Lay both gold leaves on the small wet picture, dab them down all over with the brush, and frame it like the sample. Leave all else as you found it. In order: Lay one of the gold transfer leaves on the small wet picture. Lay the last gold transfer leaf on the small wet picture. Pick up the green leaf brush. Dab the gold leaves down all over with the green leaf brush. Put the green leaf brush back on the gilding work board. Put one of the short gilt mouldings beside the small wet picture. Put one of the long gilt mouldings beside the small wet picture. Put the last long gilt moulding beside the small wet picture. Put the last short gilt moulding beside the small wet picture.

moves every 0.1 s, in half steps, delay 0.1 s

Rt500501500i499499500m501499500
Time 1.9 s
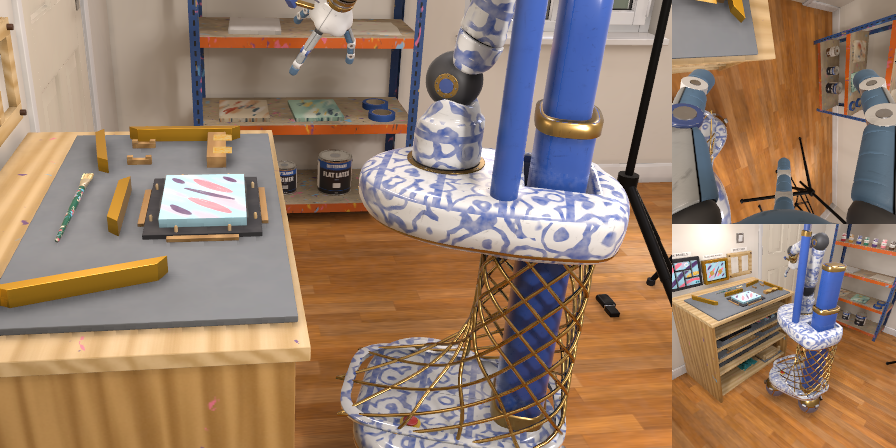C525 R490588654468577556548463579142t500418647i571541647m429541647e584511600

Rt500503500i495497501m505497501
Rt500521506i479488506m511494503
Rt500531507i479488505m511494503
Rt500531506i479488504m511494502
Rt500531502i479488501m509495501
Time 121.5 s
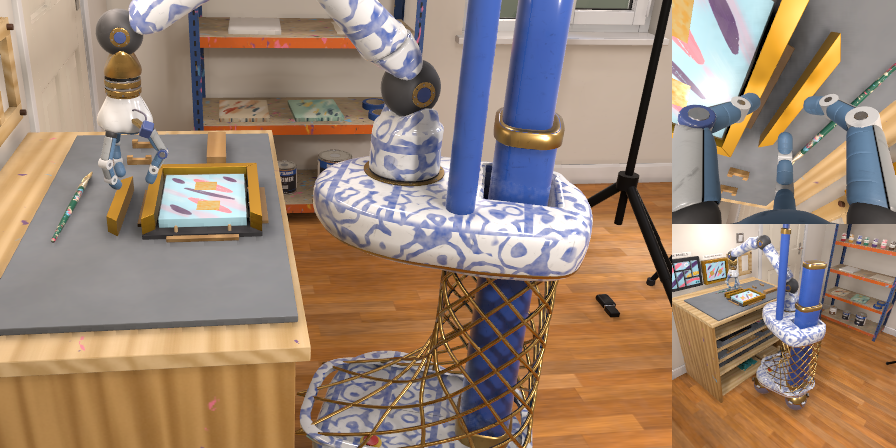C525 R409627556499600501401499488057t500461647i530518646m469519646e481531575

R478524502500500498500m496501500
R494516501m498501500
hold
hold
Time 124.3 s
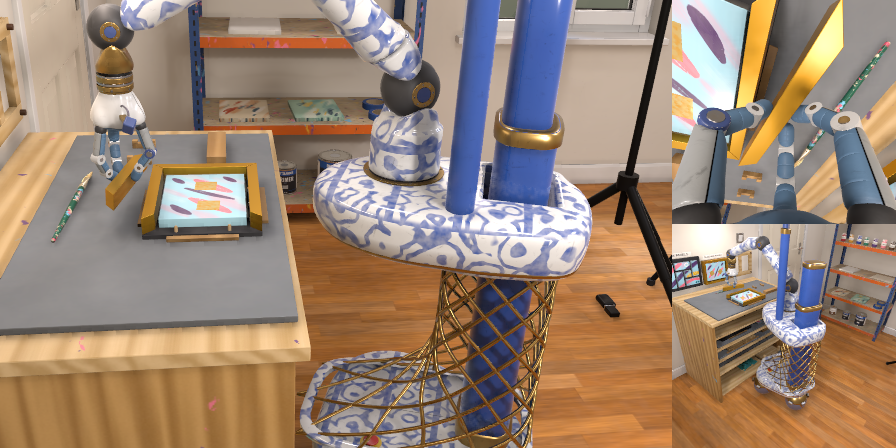C525 R415622551501600499402501518019t500478646i511510644m488510644e486528573

R578486460498584496500
R578492460496584496500
R578496460496582496500
R578500460496582496500t500509497i498495498m501495498
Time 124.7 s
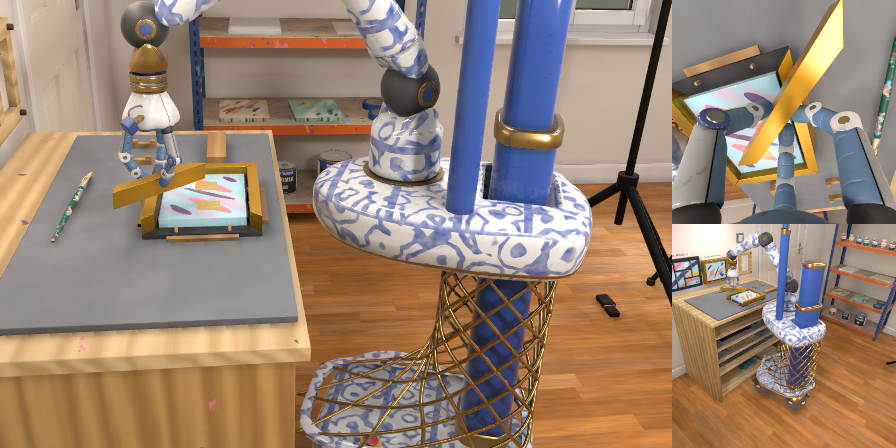C525 R432621543502600497430504572019t500478646i511510644m488510644e498521570

R578506458496582496500
R571518463496574498500
R559528470496562498500m502496498
R536534482498538498500
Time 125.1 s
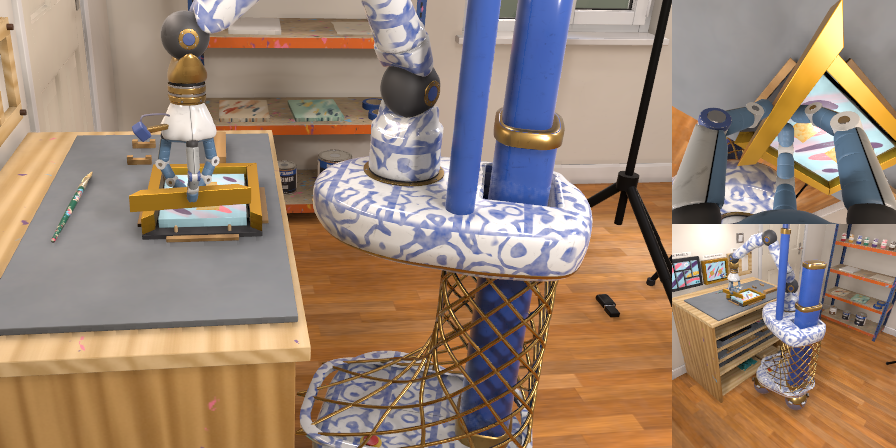C525 R447624535500600494478506597019t500478647i511510644m488510643e508517568

R515532492500516498500
R504520498
hold
R500500500498500500500
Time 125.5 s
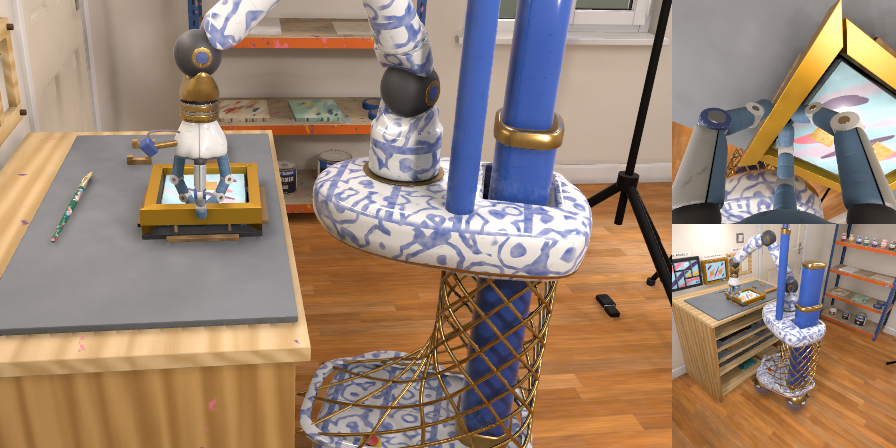C525 R449629534501600494485506599019t500478647i511510644m488510643e507518567

hold
hold
R497500510
R496504520498500500500
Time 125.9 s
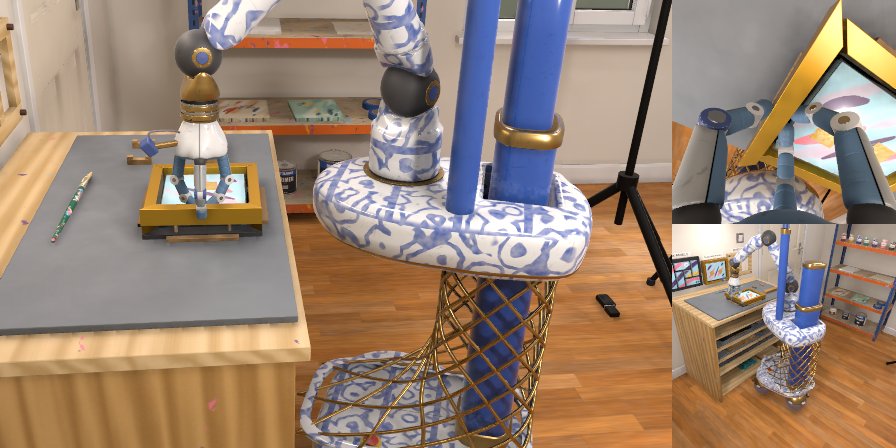C525 R449629535501600493486507599019t500478647i511510644m488510643e507518567

R498508520
R499510514
R499512506
R500510502
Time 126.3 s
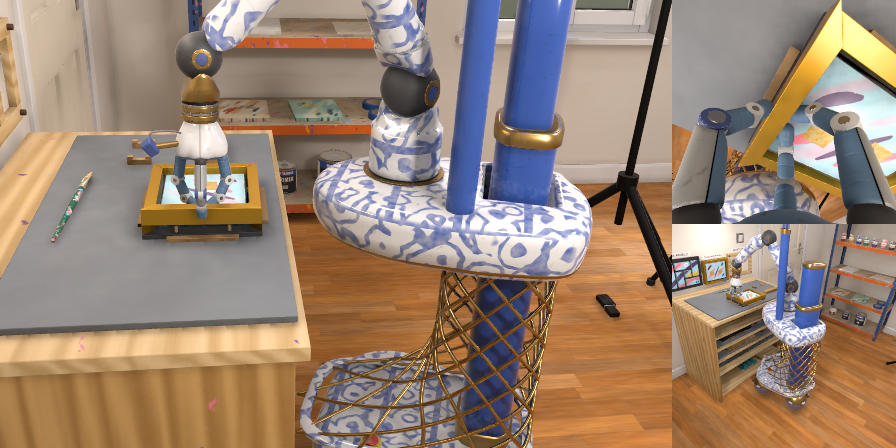C525 R448631538501600492486508599019t500478647i511510644m488510643e506518568

R502510500
R500510500
hold
hold
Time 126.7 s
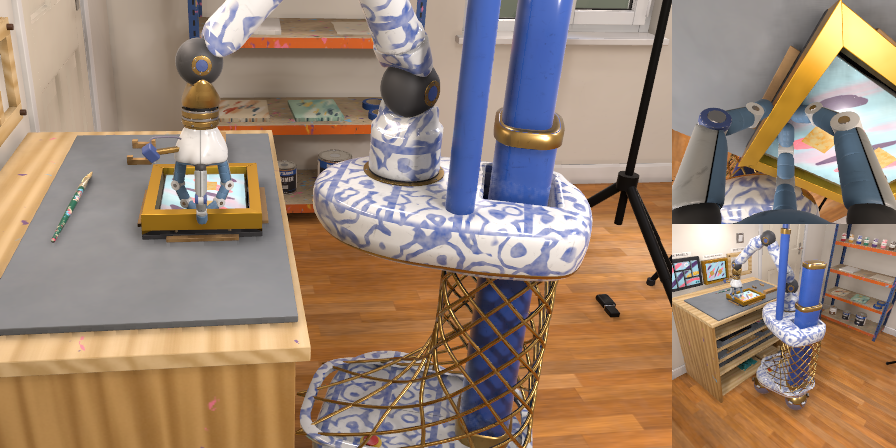C525 R448633538501600492486508599019t500478647i511510644m488510643e505519567

hold
Rt500504498i499498499m501498499
R500498500t500501500i499500500m501500500
R502494500t500499500i501500500m499500500
R502488500t500498500i502501500m498501500
R500474502t500498500i503501500m497501500
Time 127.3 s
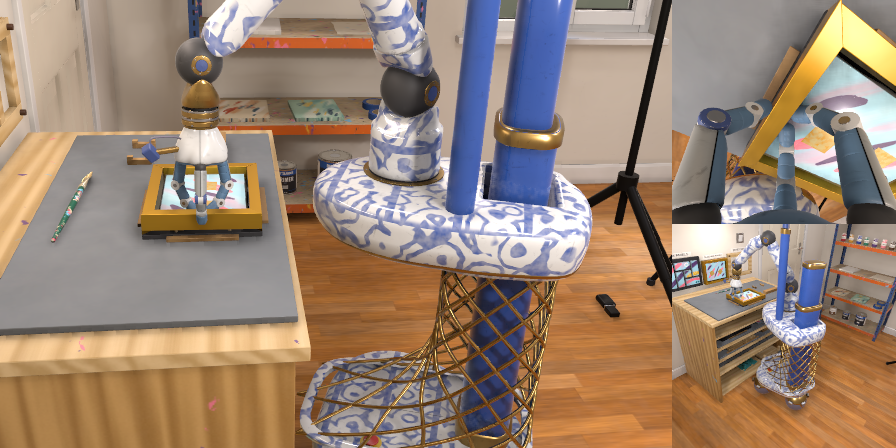C525 R448632538501600492486508599021t500477647i512511644m488511644e506518568

R504456504498500502500t500498499i503501500m497501500
R523436510493500513500t500492500i511504502m490504502
R544422520490500523500t500487500i516507502m484507503
R561414528485502532500i516507502m484507502
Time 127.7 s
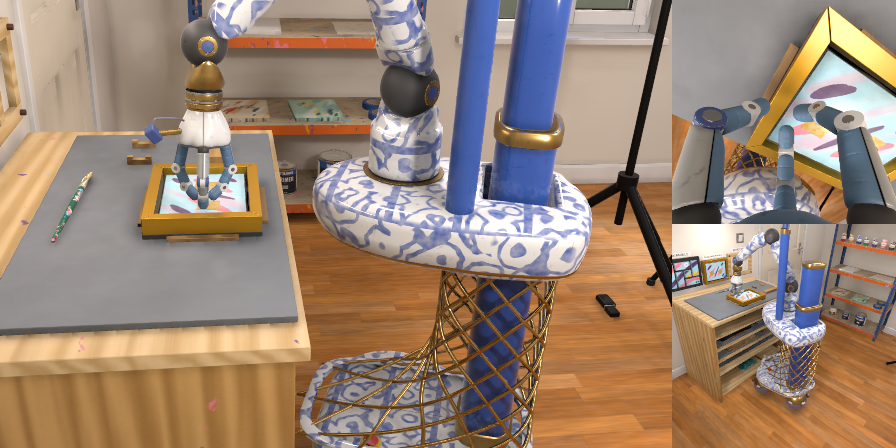C525 R451621539494599489485510598032t500472647i518513645m482513644e518511579

R569418529483502534500i511505501m489505502
R561434526487500529500i506502501m494502501
R542456518492500521500
R517480508495500511500m498500500
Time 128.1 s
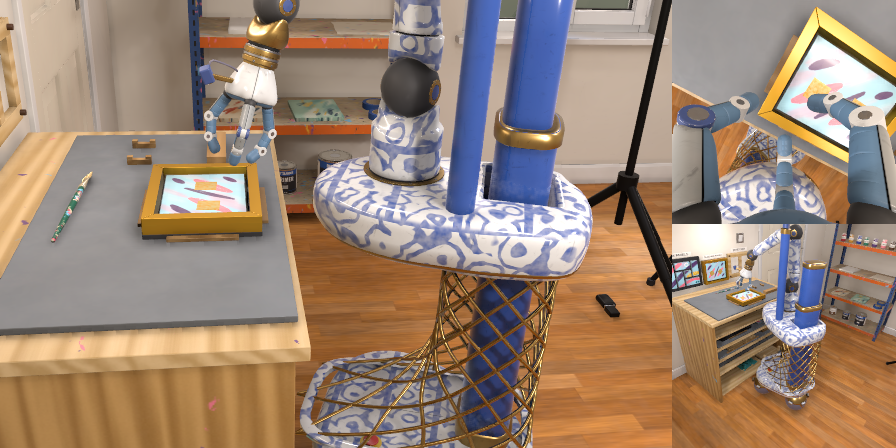C525 R464606545471593479483517597057t500462647i531519647m469519647e538507604

R504494502i501500500
hold
R500500500
hold
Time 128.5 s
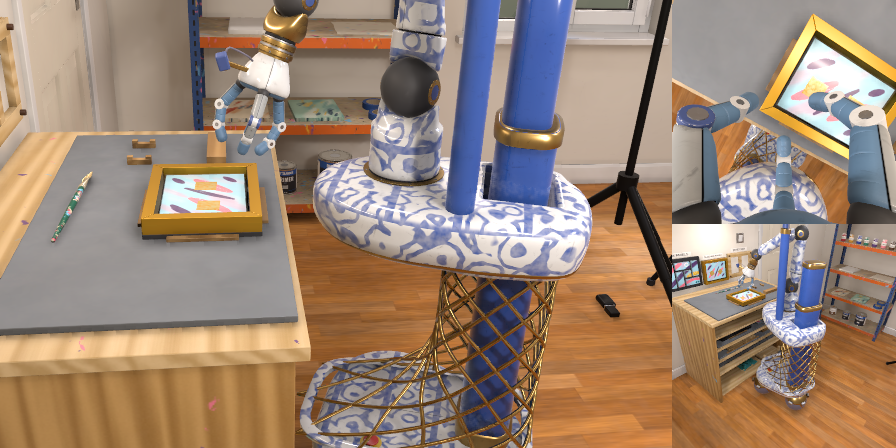C525 R465604545468592478482517597059t500462647i532519647m467519647e539508606

hold
hold
hold
hold
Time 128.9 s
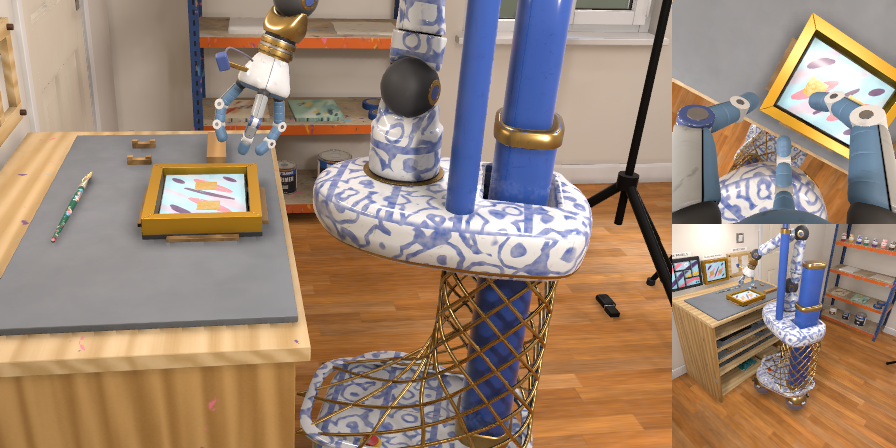C525 R465604546468592478482517597059t500462647i532519647m467519647e539508606

hold
hold
hold
hold
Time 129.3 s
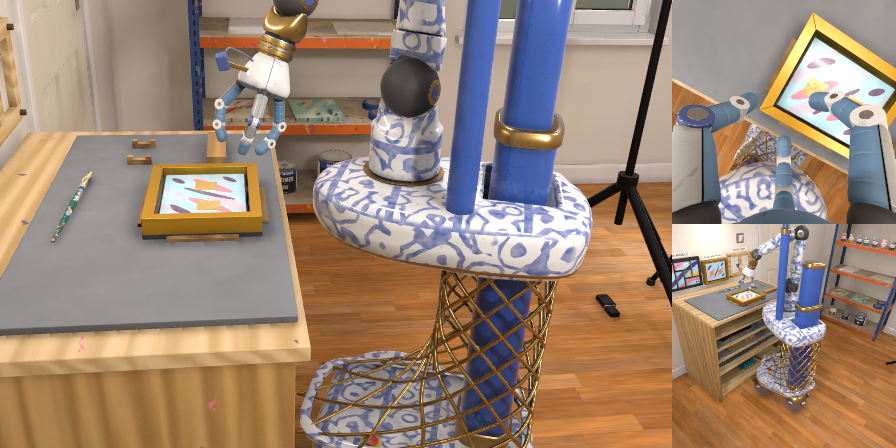C525 R465604546468592478482517597059t500462647i532519647m467519647e539508606

done
